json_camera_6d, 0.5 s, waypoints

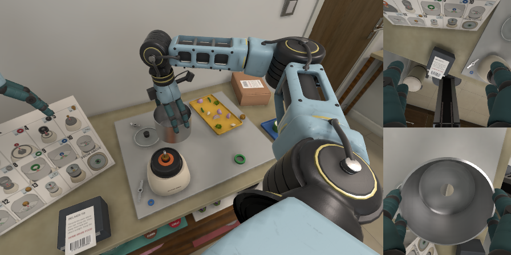R -64 -43 607, 8 64 76, 51 63 -59, 112, tips 19 -66 130, 19 66 130, -19 65 131, -19 -66 130. L -381 -12 392, 0 69 72, 69 -52 50, 112, tips 19 66 131, 19 -66 131, -19 -66 131, -19 66 131. Base. Head -46 46. Camera 657, 0 -69 -72
{"right": {"position": [-0.064, -0.043, 0.607], "rotation": [0.858, -0.434, 0.274, 0.506, 0.632, -0.587], "gripper": 0.112, "thumb": [0.019, -0.066, 0.130], "index": [0.019, 0.066, 0.130], "middle": [-0.019, 0.065, 0.131], "ring": [-0.019, -0.066, 0.130]}, "left": {"position": [-0.381, -0.012, 0.392], "rotation": [-0.724, -0.498, 0.477, 0.690, -0.522, 0.501], "gripper": 0.112, "thumb": [0.019, 0.066, 0.131], "index": [0.019, -0.066, 0.131], "middle": [-0.019, -0.066, 0.131], "ring": [-0.019, 0.066, 0.131]}, "base": [0.000, 0.000, 0.000], "head": [-0.810, 0.807]}

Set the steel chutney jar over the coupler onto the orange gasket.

{"right": {"position": [-0.087, 0.024, 0.539], "rotation": [0.858, -0.434, 0.276, 0.507, 0.625, -0.594], "gripper": 0.101, "thumb": [0.017, -0.042, 0.135], "index": [0.020, 0.028, 0.135], "middle": [-0.018, 0.025, 0.136], "ring": [-0.018, -0.026, 0.135]}, "left": {"position": [-0.381, -0.011, 0.391], "rotation": [-0.724, -0.498, 0.476, 0.690, -0.523, 0.501], "gripper": 0.112, "thumb": [0.019, 0.066, 0.131], "index": [0.019, -0.066, 0.131], "middle": [-0.019, -0.066, 0.131], "ring": [-0.019, 0.066, 0.131]}, "base": [0.000, 0.000, 0.000], "head": [-0.810, 0.807]}
